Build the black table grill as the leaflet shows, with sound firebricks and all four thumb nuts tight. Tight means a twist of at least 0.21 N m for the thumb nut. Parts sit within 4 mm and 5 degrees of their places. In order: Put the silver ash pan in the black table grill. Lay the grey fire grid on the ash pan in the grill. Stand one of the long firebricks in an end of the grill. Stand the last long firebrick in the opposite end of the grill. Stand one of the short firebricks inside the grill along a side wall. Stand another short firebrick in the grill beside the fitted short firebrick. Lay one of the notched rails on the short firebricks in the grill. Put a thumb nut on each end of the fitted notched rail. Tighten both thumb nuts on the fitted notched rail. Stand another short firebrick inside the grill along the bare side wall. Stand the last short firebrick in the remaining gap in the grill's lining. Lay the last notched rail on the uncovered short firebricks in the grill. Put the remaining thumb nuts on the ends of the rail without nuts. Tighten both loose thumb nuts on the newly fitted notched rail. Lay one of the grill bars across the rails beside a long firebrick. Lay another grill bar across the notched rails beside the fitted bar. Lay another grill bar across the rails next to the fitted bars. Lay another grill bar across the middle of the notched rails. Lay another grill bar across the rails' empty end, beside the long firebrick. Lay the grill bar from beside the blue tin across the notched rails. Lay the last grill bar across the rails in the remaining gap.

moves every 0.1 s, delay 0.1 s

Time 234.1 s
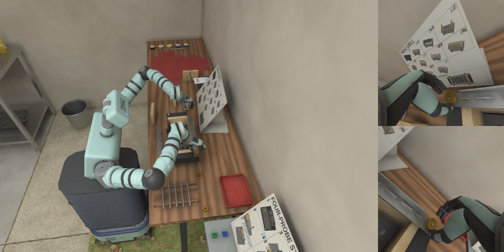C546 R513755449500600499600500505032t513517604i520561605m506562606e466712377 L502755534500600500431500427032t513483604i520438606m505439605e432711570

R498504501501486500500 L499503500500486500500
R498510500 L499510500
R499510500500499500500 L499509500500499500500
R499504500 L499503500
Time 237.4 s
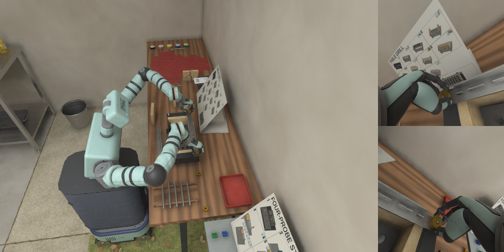C546 R513759449500600500598500482011t504527602i523553605m502548603e467710382 L502759533500600501416500446013t518474603i524451604m501447604e430716575

Rt499500500i499500500m501501500 L498498503500511500500
Rt500499500i500501500m500502500 L498498503499514500500
Rt500499500i500502500m500502500 L498498502499515500500
Rt501499500i500502500m500501500 L499498501500512500500t494464479m499519490
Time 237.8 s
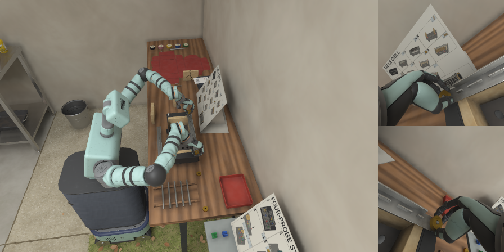C546 R513759449500600500598500482015t503524603i523554605m502550604e467710382 L502759534500600500409500458012t521474603i526452604m505447604e428718578

Rt502498500i500504500m500502500
Rt506492501i499508500m500510501
Rt509491501i498506500m501512501 Lt492465479i491516492m502519489
Rt509494501m502509501 Lt493465480i491515492m503520488
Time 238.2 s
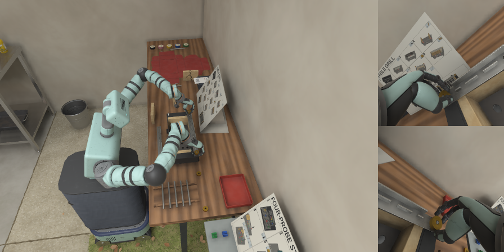C546 R513759449500600500598500481022t504521603i523558605m502554604e467710382 L502759533500600500405500468009t521472603i526453603m501448604e426720579

Rt505498501i498501500m503503500
Rt502501501i499500500 L498498504500500500500t493466480
R497498503m502499500 Lt500466479i498517492m500520490
hold
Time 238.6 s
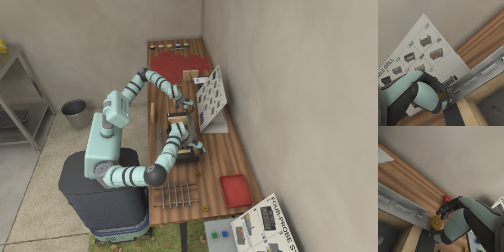C546 R514759449500600501598501481034t512516604i520562605m504562605e467710382 L503759532500600500405500468011t518472603i518452604m505446604e427720579

hold
Lt497468481
Lt495482489i498518492m495520491
R496495501 Lt496486492i499517492m495518491
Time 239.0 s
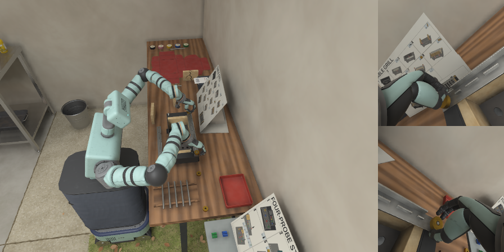C546 R514760450499600500598501481033t512517605i520562605m505562605e467710382 L504760533500600500405500468000t524453595i518453603m509450603e427720579

R496490501 Lt494497500i500510496m497511495
R497484501 L493498504500497500500t491516507i501496500m499498499
R497482502 L493498504500488500500t490528509i502487502m499490501
R496484502 L494498503500476500500t490530508i501486501m499490500
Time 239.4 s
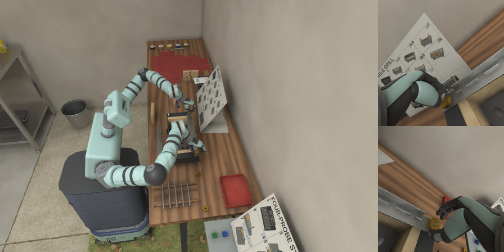C546 R514757449500600500598501481033t512517605i520562605m505562605e466709382 L503759533500600500406500467000t525454596i519452604m507448605e426719579

R497490501 L494498502500465500500t488536509i501489501m499490501
L494499502500461501500t485539507i501496500m500496500
L493500501501468501500t481542506m500499500
L493502500501478500500t482518507i500503500m500504500
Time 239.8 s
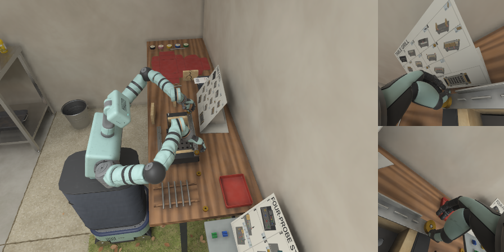C546 R514753450499600500598501481033t512517605i520562605m505562605e465707383 L503759534500600499431500428013t527463599i520438605m505437605e433713571

L494502501501489500500t487509503i500505500m500505500
Lt499504499i500505500
L501499500500499500500t502508499i500505500m500505500
Li500505500m500505500
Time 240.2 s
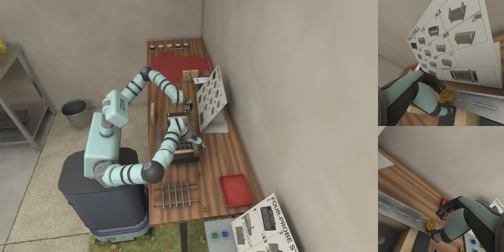C546 R513752450500600500598500481033t512517605i520562605m505562605e465707383 L501759534500600500446500416030t511484605i520442605m505442605e435710567

Lt501504500i500505500m500505500
Li500505500m500505500
Lt501491500i499503499m500502499
Lt502476497i498509497m499508496
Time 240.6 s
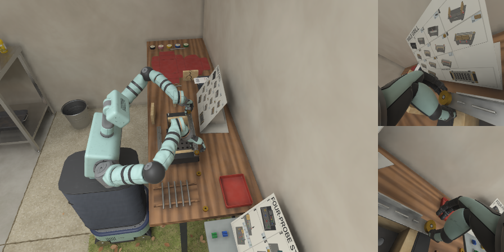C546 R513753450500600500598500481033t512517605i520562605m505562605e465707383 L502760534500600500447500415034t512493604i521446606m506446606e435710567

Lt503462489i497516493m499515492
L498498498t504459482i497521490m499519489
Lt504465484m499518490
L498497499500502500500t504463482i497525489m500522489
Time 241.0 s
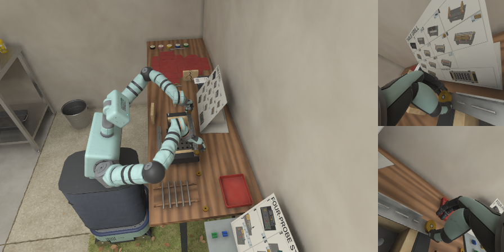C546 R513753450500600500598500481033t512517605i520562605m505562605e465707383 L502760534500600500447500415019t513479604i519448605m504448604e436710567

L498497499500509500500
L498497498500515500500
L499498498500518500500t502463481i498526488m500519490
L500498497500519500500
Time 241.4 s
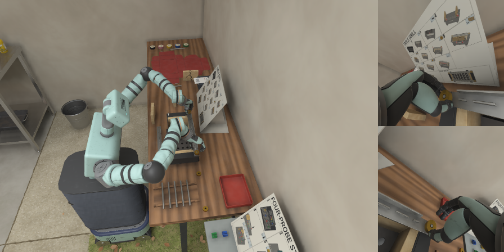C546 R513752450500600500598500481033t512517605i520562605m505562605e465707383 L502760534500600500437500422017t517479604i518447606m504452604e434712570

L499498497500519500500t498463481i497527487m500515491
L499498497500517500500
L500498496500510500500t494464481i494525488
Lm499513493
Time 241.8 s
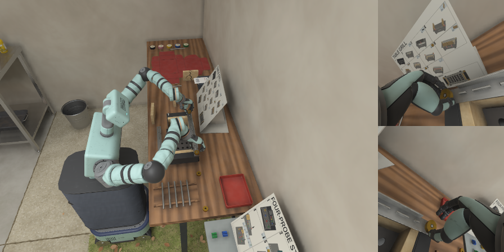C546 R513752451500600500598500481033t512517605i520562605m505562605e465707383 L502760535500600501419500442015t522478603i521447606m505454603e430716575

L500497495t491463481
hold
Lt490463481
hold
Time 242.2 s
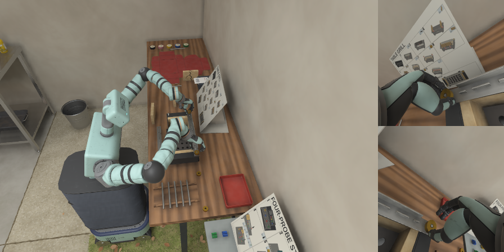C546 R513752450500600500598500481033t512517605i520562605m505562605e465707383 L502760535500600501418500443015t523478603i521447606m505455603e430717575

R499499497 Lt489463481m499512493
R500499495
Lt488463481
hold
Lt487463481
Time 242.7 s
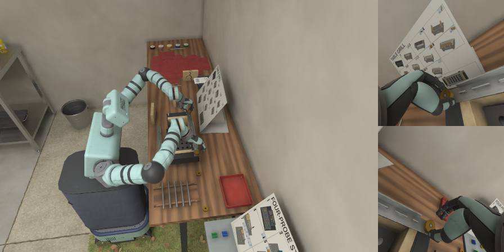C546 R513753450500600500598500481033t512517605i520562605m505562605e465708382 L502760535500600501418500443015t522478603i521447606m505454603e430717575

hold
L500498495500503500500
L500498495500507500500
L500498495499510500500
hold
L500498495500504500500
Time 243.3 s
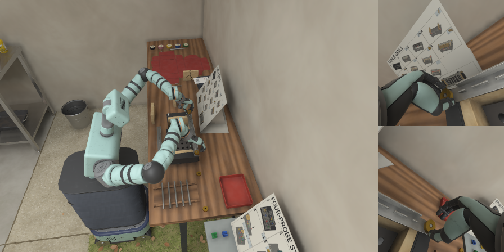C546 R513753450500600500598500481033t512517605i520562605m505562605e465708382 L502760535500600500414500449015t522478603i521447606m505454603e429718577

hold
hold
L500498495500506500500
L500498495500510500500m500511494
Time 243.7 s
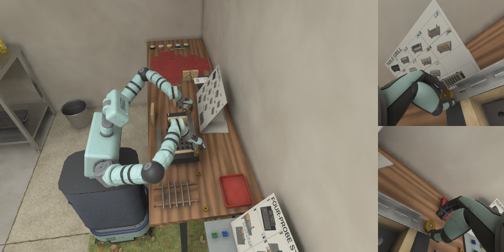C546 R513753450500600500598500481033t512517605i520562605m505562605e465708382 L502760535500600500413500451015t522478603i521447606m505454603e429718577

L499498495500508500500
hold
Lm498507497
R499499496
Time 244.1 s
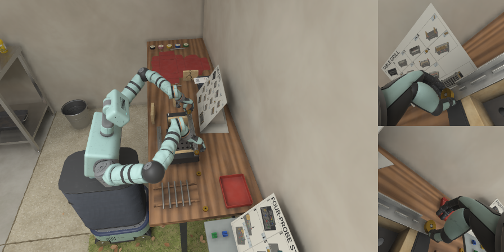C546 R513753450500600500598500481033t512517605i520562605m505562605e465708382 L502760535500600500409500458015t523479604i521447606m507455603e428719578

L499497494500503500500
L499498495500507500500i495525488m499511494
L499498495500510500500
L499498496500508500500m501513492
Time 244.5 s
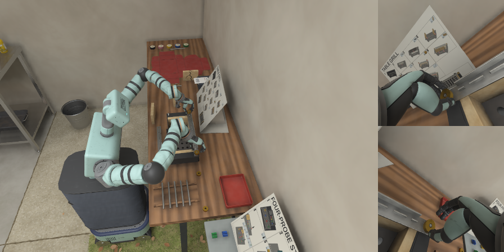C546 R513753449500600500598500481033t512517605i520562605m505562605e465708382 L502760535500600500408500461015t521478603i520447606m503454604e427720579

Lt488465481m503516489
hold
hold
Lt492471488i496520492m501512493
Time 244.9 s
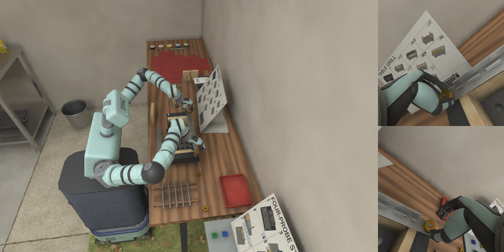C546 R513753450500600500598500481033t512517605i520562605m505562605e465708382 L502760535501600501406501466014t521477603i521446606m503454604e426720580

Lt495490498i498507498m500504499
Lt498500500i499499500m499499501
Lt496501500i498498500m497498501
Lt497501500i499498500m499497500
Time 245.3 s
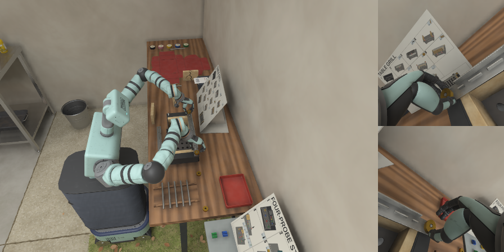C546 R513753450500600500598500481033t512517605i520562605m505562605e465708382 L502760535500600500406501467016t524478604i523446606m504454604e426720580

Lt497502500i499498500m499497500
Lt497505500i499495499m499491500
Lt494508501i499493499m501485501
Lt494505501i499495499m501483501
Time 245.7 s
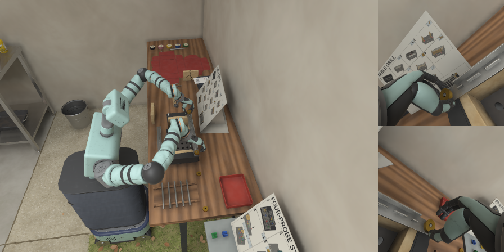C546 R513753450500600500598500481033t512517605i520562605m505562605e465708382 L501760534500600500405500467022t521481604i521442606m502451604e426720580

Lt494500501i499498500m504491501
L499497500i499501500m503498500
L499492500m502502500
L499487500t499499500
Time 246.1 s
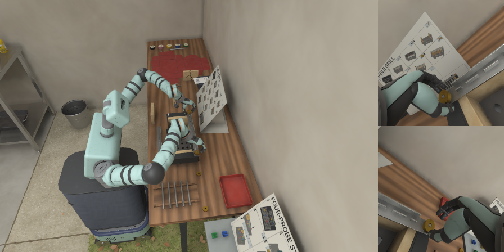C546 R513753449500600500598500481033t512517605i520562605m505562605e465708382 L502759534500600500405500468035t514484605i520437605m505436605e426720580

L498484499
L499484499500500500500
L499490499
hold
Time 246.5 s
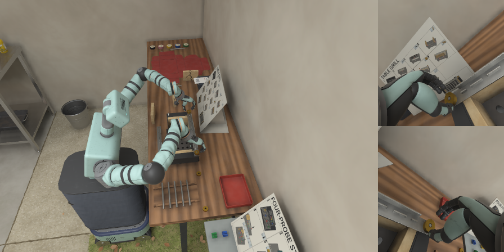C546 R513753449500600500598500481033t512517605i520562605m505562605e465708382 L502754534500600500405500468033t513483605i520438605m505438605e426718579

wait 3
L499498499
hold
L499498499
hold
hold
R496490489 L494491509500501500500t499503500i500497500m500497500
R494483476 L489486521500502500500
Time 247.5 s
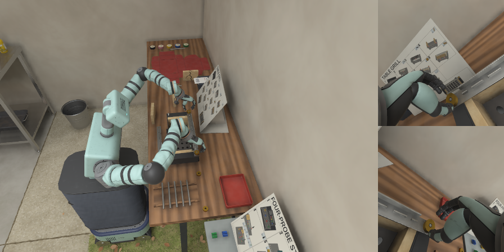C546 R513753449500600500598500481033t512517605i520562605m505562605e465708382 L502753534500600500405500468033t513483605i520438605m505438605e426718579

R490484462 L483489533500502500500
R487488452 L478497543500503500500t500501500
R487492447 L477502547500503500500
R487494446 L478506548500503500500
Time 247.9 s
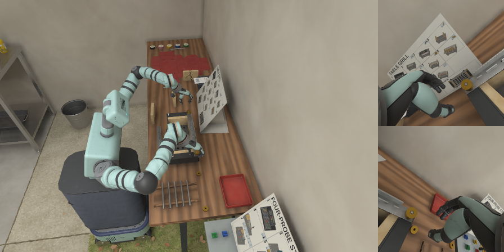C546 R510747434500600501598500482033t513517605i520562605m505562605e458707368 L495750548500600500404500471038t513486605i520435605m505435605e413720586

R488495445 L478508548500504501500
R488496445 L478508548501504501500
R487497445 L478509547501503500500
R487497447 L478510547500503500500
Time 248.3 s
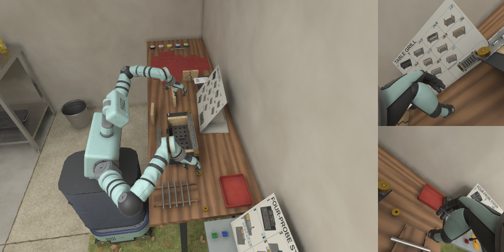C546 R505745410501600501598500482033t513517605i520562605m505562605e444713349 L486754569500600500403500477038t513486605i520435605m505435605e394724591

R488498451 L478511547500503500500
R491498459 L479512546500503500500
R494498476 L483514537500503500500e484506500
L488514526501502500500e490506500
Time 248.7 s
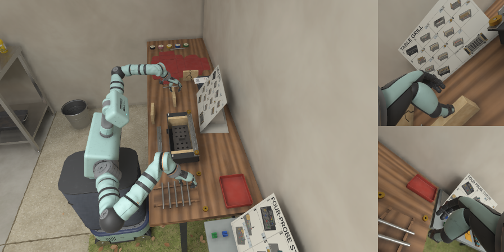C546 R500745389500600501598500482033t513517605i520562605m505562605e429720338 L476759590500600499402500482038t513486605i520435605m505435605e380725591

R500499500 L494509513
L497502504
hold
hold
